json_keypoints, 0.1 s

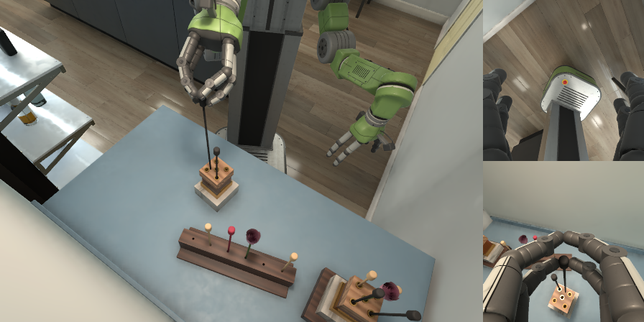R 583 -155 1245, 84 -15 -52, -20 -98 -4, 0, tips 18 -6 146, 18 7 146, -18 13 147, -18 -13 147. L 415 284 906, 0 0 -100, 44 -90 0, 126, tips 18 74 147, 18 -74 147, -18 -74 147, -18 74 147. Base. Camera 944 -91 1580, -56 3 -83, -5 100 7
{"right": {"points": [481.9, -136.9, 1308.1, 584.6, -144.9, 1245.7, 580.6, -164.5, 1244.9], "thumb": [18.4, -5.9, 146.5], "index": [18.4, 7.0, 146.3], "middle": [-18.4, 12.9, 146.9], "ring": [-18.4, -12.7, 146.8]}, "left": {"points": [415.5, 284.9, 1025.9, 447.4, 218.8, 906.1, 382.9, 349.9, 905.7], "thumb": [18.4, 74.0, 146.6], "index": [18.4, -74.1, 146.5], "middle": [-18.4, -74.1, 146.5], "ring": [-18.4, 74.1, 146.5]}, "base": [0.0, 0.0, 0.000]}

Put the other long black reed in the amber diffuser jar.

{"right": {"points": [476.6, -144.2, 1301.4, 579.2, -152.9, 1239.0, 575.3, -172.5, 1238.4], "thumb": [18.4, -3.7, 145.5], "index": [18.4, 2.6, 144.5], "middle": [-18.4, 5.4, 144.1], "ring": [-18.4, -6.6, 144.6]}, "left": {"points": [415.6, 284.6, 1025.9, 447.4, 218.5, 906.1, 382.9, 349.6, 905.7]}, "base": [-0.1, 0.1, 0.000]}
